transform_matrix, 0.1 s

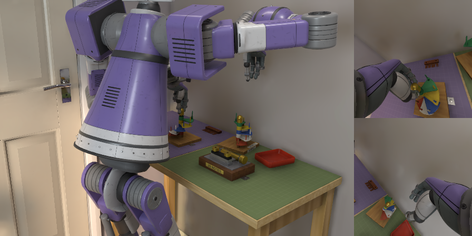R 430 -171 1106, 0 0 -100, 100 0 0, 35, tips 15 22 124, 24 72 125, 7 72 125, -10 40 66. L 404 117 934, 0 0 -100, -97 -24 0, 16, tips 15 -30 124, 24 -63 125, 6 -60 125, -10 -43 55. Base. Camera -917 -731 1420, 79 52 -32, 55 -83 1
right matrix: -0.001 1.000 -0.004 0.430 1.000 0.001 -0.002 -0.171 -0.002 -0.004 -1.000 1.106; gripper: 0.035; thumb: 0.015 0.022 0.124; index: 0.024 0.072 0.125; middle: 0.007 0.072 0.125; ring: -0.010 0.040 0.066
left matrix: 0.238 -0.971 0.005 0.404 -0.971 -0.238 -0.002 0.117 0.003 -0.004 -1.000 0.934; gripper: 0.016; thumb: 0.015 -0.030 0.124; index: 0.024 -0.063 0.125; middle: 0.006 -0.060 0.125; ring: -0.010 -0.043 0.055
base: 0.000 0.000 0.000

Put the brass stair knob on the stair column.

right middle: 0.007 0.073 0.125
left matrix: 0.230 -0.973 0.005 0.403 -0.973 -0.230 -0.002 0.117 0.003 -0.004 -1.000 0.929; gripper: 0.001; thumb: 0.016 -0.043 0.120; index: 0.023 -0.057 0.123; middle: 0.006 -0.054 0.122; ring: -0.010 -0.043 0.056
